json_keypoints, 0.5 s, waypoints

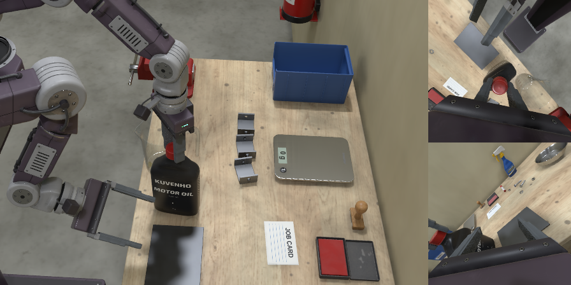R 450 -90 150, 89 4 -45, -21 -86 -47, 95. L 509 61 227, 1 0 -100, -56 83 -1, 38. Camera 615 -766 1145, -1 68 -73, 100 5 3
{"right": {"points": [343.3, -94.4, 204.7, 462.0, -40.9, 177.3, 438.4, -139.5, 123.2]}, "left": {"points": [508.5, 61.2, 347.5, 493.0, 85.1, 227.3, 525.7, 36.7, 227.6]}}

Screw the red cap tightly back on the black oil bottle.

{"right": {"points": [352.9, -107.5, 226.5, 476.2, -68.7, 195.1, 435.9, -158.6, 135.9]}, "left": {"points": [474.0, 73.4, 344.2, 467.4, 96.6, 224.2, 480.8, 50.5, 224.2]}}
